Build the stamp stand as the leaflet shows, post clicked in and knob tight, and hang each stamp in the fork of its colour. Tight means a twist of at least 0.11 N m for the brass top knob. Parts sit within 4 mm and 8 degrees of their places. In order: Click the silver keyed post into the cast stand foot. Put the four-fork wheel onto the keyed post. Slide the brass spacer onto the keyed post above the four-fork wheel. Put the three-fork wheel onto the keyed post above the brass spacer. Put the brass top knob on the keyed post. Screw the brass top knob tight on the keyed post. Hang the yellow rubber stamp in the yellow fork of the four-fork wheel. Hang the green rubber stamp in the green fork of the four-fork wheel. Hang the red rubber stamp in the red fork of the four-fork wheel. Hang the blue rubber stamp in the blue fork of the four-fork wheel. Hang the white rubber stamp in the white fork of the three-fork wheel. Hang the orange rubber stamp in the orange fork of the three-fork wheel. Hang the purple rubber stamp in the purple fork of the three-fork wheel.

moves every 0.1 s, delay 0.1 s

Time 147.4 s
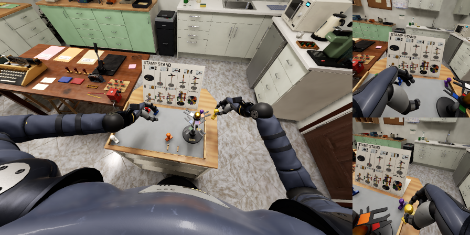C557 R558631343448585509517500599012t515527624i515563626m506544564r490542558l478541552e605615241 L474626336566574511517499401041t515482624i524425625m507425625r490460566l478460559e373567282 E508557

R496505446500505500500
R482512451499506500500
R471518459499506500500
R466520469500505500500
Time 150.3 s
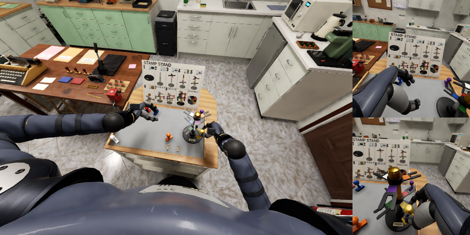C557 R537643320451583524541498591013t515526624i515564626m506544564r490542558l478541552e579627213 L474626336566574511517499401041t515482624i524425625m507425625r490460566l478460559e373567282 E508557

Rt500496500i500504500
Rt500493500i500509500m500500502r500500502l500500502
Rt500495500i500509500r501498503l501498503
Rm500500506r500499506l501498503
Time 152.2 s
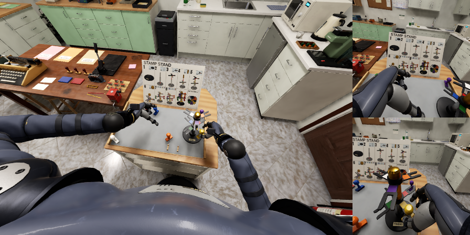C557 R537643320451583524541498591026t515519624i515576626m506544574r490540566l479540559e579627213 L474626336566574511517499401068t515510624i517397625m506457578r490460566l478460559e373567282 E508557

hold
Lm500499498
R501499499 Lt500494502i499502501
R507495496 L495502505500497501500t500484502i499510502
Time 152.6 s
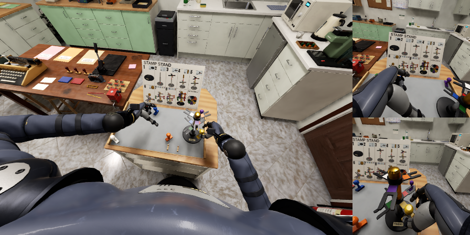C557 R537643320451583524541498591026t515519624i515576626m506544574r490540566l479540559e579627213 L474626336566574511517499401071t515512623i516395624m506456574r490460566l478460559e373567282 E508557

R515490493 L488505511500493501500t500484501i499511501
R523486490500500501500 L482508517500489501500i500514501
R528483490 L478510521500486501500t500492499i500510499e501502501
R531484492500500502500 L477510522500485501500t500487500i500511500e503503503
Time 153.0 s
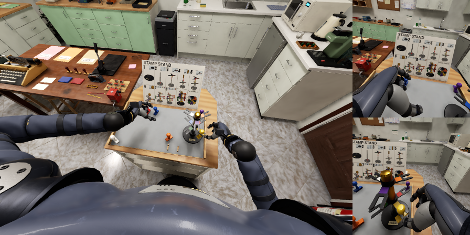C557 R542639317450583525541498591026t515519624i515576626m506544574r490540566l479540559e584625211 L469628341564575517526499403049t515496625i515407626m506456574r490460566l478460559e373568282 E508557

R532487497501500503500 L477510523500484501500t500487500i500511500e503503505
R527491499501501503500 L476511523500484501500t500495500i500511500
R520494501501501503500 L476511523500485502500t500498500i500505500
R511497501 L476511522500485502500t500498500i500503500
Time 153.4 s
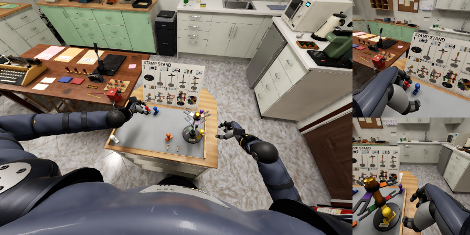C557 R556633315447581526542499591026t515519624i515576626m506544574r490540566l479540559e595619207 L457633352557576532550500413029t515484624i515423625m506456574r490460566l478460559e374569283 E508557

R504499500 L476511523500484501500
L477511523499484501500i500505500
L477511523499485501500i500501500
L477511523499485501500
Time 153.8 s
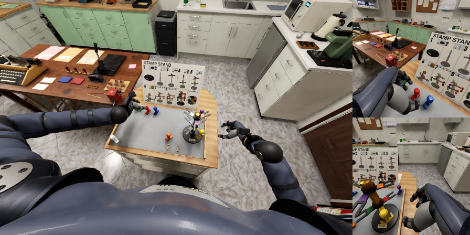C557 R558633315446580526542499591026t515519624i515576626m506544574r490540566l479540559e598617206 L447638363547577543568500427025t515482624i515426626m506456574r490460566l478460559e377572286 E508557

L476511523499484501500e509505511
L477510523500484501500e511505513
L478510523500485501500
L480514520499487501500
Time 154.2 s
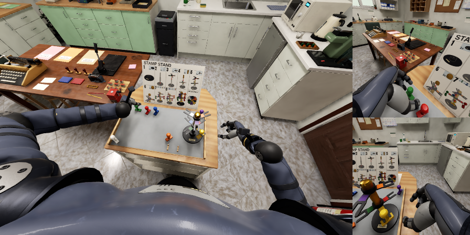C557 R558633315446580526542499591026t515519624i515576626m506544574r490540566l479540559e598617206 L436643373535578552583500444026t515482624i515425626m506456574r490460566l478460559e381575290 E508557

L483517517499489501500
L490518510500493501500
L496516504500497501500
L499511500
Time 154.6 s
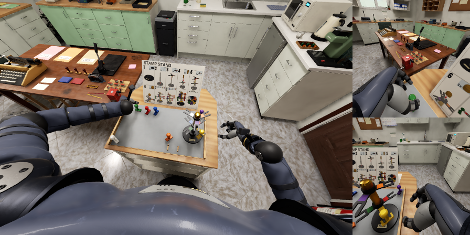C557 R558633315446580526542499591026t515519624i515576626m506544574r490540566l479540559e598617206 L430650379527579556590501455026t515482624i515425626m506456574r490460566l478460559e385579294 E508557

hold
hold
hold
L501506500500500499500
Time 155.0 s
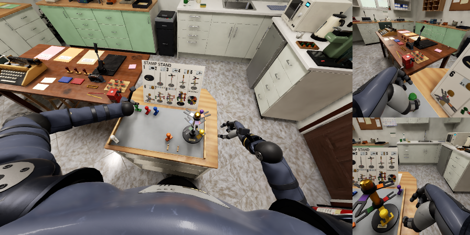C557 R558633315446580526542499591026t515519624i515576626m506544574r490540566l479540559e598617206 L430652379526579556590501456026t515482624i515425626m506456574r490460566l478460559e386581294 E508557

L501513500
L500516499
L500515500t500496500i500505500
L500513500t500495500
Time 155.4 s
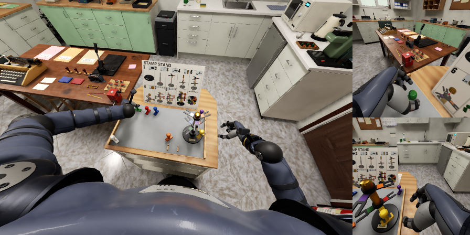C557 R558633315446580526542499591026t515519624i515576626m506544574r490540566l479540559e598617206 L430656379527579556590500456026t515482624i515425626m506456574r490460566l478460559e387583294 E508557

L500511499i500506500
L500506499t500496500i500506500
Lt500496500i500506500
Lt500496500i500506500
